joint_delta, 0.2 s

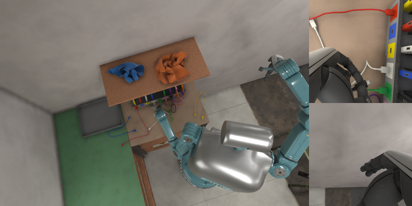R joints 136 6 -80 61 -90 102 -125, 472 -23 654, 0 0 -100, 100 0 0, 96, tips 15 -12 123, 21 106 124, 4 106 125. L joints -16 -1 58 124 22 -86 128, 230 543 95, 84 15 -52, 54 -25 80, 1, tips 18 -35 106, 19 -58 108, 6 -45 63. Torso joints 407. Base. Camera -202 248 1653, 27 21 -94, 39 -92 -9

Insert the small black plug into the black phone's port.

L491528558415721544388499t501493497i500508496m500500500 B500500500
